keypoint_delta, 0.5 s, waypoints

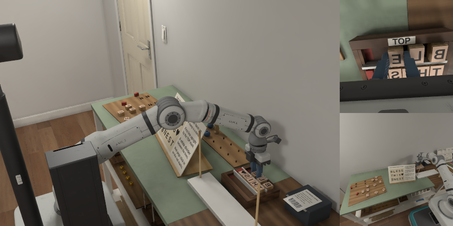R 310 921 1192, 0 100 0, 39 0 -92, 27. Base. Camera 978, -2 46 89, 100 5 0

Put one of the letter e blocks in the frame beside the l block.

R502503493512501475490501525 B500500500
